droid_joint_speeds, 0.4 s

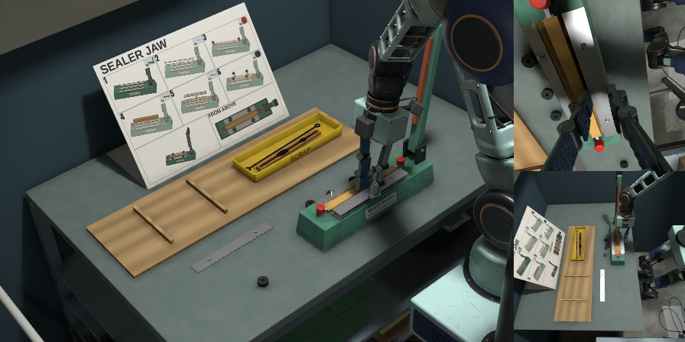R joints -5 18 -20 125 24 43 57, 404 -39 91, 0 17 -98, -100 -1 -1, 24. Torso joints 373. Base. Camera -523 875 1151, 65 -45 -61, -61 -79 -8

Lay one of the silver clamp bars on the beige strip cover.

[0.00, 0.02, 0.00, -0.01, 0.01, 0.00, -0.01, 0.90, 0.000, 0.000, 0.000, 0.000]
